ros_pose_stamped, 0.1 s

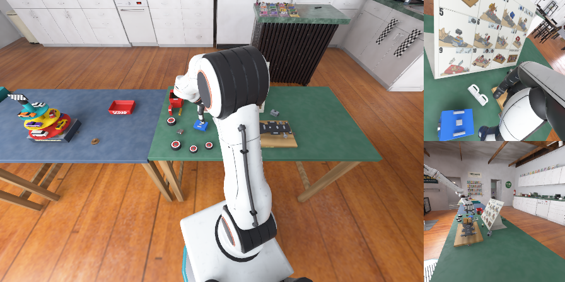R 619 -125 98, -1 0 -100, 24 -97 0, 45, tips 22 21 176, 21 112 178, 9 62 105, -14 57 93, -30 55 84. Base. Camera 11 127 733, 56 -24 -79, -39 -92 0
pose: {position: {x: 0.6193, y: -0.1246, z: 0.0981}, orientation: {x: -0.993, y: -0.119, z: 0.006, w: 0.001}}
gripper: {position: 0.0448}
thumb: {thumb_x: 0.0216, thumb_y: 0.0210, thumb_z: 0.1764}
index: {index_x: 0.0212, index_y: 0.1122, index_z: 0.1779}
middle: {middle_x: 0.0090, middle_y: 0.0620, middle_z: 0.1054}
ring: {ring_x: -0.0143, ring_y: 0.0567, ring_z: 0.0932}
little: {little_x: -0.0303, little_y: 0.0553, little_z: 0.0845}
base: {forward: 0.0000, left: 0.0000, turn_left: 0.000}

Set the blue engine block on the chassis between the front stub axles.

pose: {position: {x: 0.6359, y: -0.1008, z: 0.0927}, orientation: {x: -0.962, y: -0.273, z: 0.001, w: 0.001}}
gripper: {position: 0.0447}
thumb: {thumb_x: 0.0217, thumb_y: 0.0209, thumb_z: 0.1764}
index: {index_x: 0.0212, index_y: 0.1124, index_z: 0.1779}
middle: {middle_x: 0.0088, middle_y: 0.0620, middle_z: 0.1048}
ring: {ring_x: -0.0141, ring_y: 0.0565, ring_z: 0.0929}
little: {little_x: -0.0303, little_y: 0.0557, little_z: 0.0841}
